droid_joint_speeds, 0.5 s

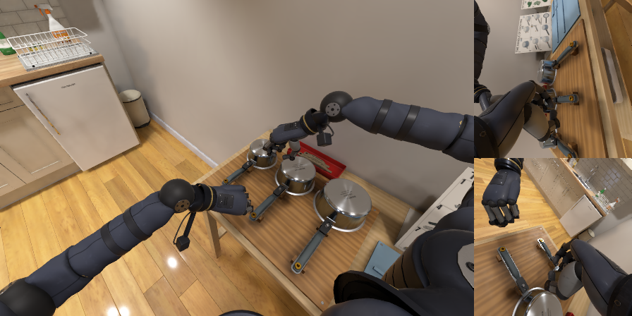R joints 81 81 -87 111 102 -50 -26, 475 -324 986, 0 0 -100, 65 76 0, 7, tips 17 31 107, 18 63 108, 7 44 74, -10 40 66, -22 39 59. L joints 48 14 -71 104 62 -53 -59, 412 -156 912, 44 -36 -82, 56 83 -6, 0, tips 18 -37 107, 19 -56 108, 6 -43 74, -10 -40 66, -21 -39 60. Torso joints 721. Base. Head -23 46. Camera 126 -31 1434, 64 -27 -72, -39 -92 0

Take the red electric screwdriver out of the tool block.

[0.00, 0.00, 0.00, 0.00, -0.01, 0.00, 0.02, 0.92, 0.000, 0.000, 0.000, 0.000, 0.000, 0.000, 0.000, 0.000, 0.000, 0.000, 0.000, 0.000, 0.000, 0.000, 0.000, 0.00, 0.00, 0.00, 0.00, 0.00, 0.00, 0.00, 1.00, 0.000, 0.000, 0.000, 0.000, 0.000, 0.000, 0.000, 0.000, 0.000, 0.000, 0.000, 0.000, 0.000, 0.000, 0.000, 0.000, 0.000, 0.000, -0.592, 0.00, 0.00]
